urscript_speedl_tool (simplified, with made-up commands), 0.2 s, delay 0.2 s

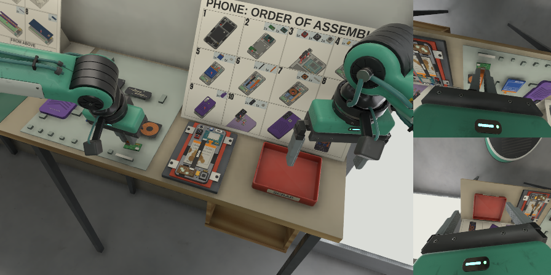R 227 429 318, 0 100 0, -100 0 2, 110. L -152 544 450, 9 97 24, -95 1 32, 10. Camera 594, 3 77 64, 100 -5 0

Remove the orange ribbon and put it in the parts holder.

right: speedl(in_tool([0.000, 0.000, 0.000, 0.00, 0.00, 0.00]), a=5)
right: rq_move(0)
left: speedl(in_tool([0.011, 0.070, 0.034, 0.00, 0.00, 0.00]), a=5)
left: rq_move(255)
